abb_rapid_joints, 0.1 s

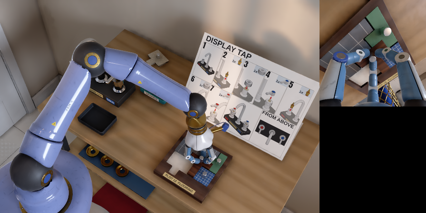R joints -3 53 -56 98 44 47 94, 451 -331 38, -3 -21 -98, -94 -32 10, 15, tips 0 -16 145, 12 7 145, -15 9 145. Torso joints 489. Base. Camera -199 -572 1212, 51 32 -79, 53 -85 0
MoveAbsJ [-3.2,53.2,-56.1,98.1,44.0,47.4,93.5], vmax, fine, tool0;
g_MoveTo 15.4;
Set_thumb [0.0,-15.7,144.7];
Set_index [12.1,6.9,144.6];
Set_middle [-14.7,9.4,145.1];
Set_torso [489.1];
Set_base [0.0,0.0,0.0];

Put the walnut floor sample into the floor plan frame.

MoveAbsJ [-3.4,53.1,-56.2,98.2,44.0,47.4,93.6], vmax, fine, tool0;
g_MoveTo 19.3;
Set_thumb [0.0,-19.8,145.2];
Set_index [16.2,9.4,145.1];
Set_middle [-17.2,10.4,145.0];
Set_base [-0.2,0.1,0.0];
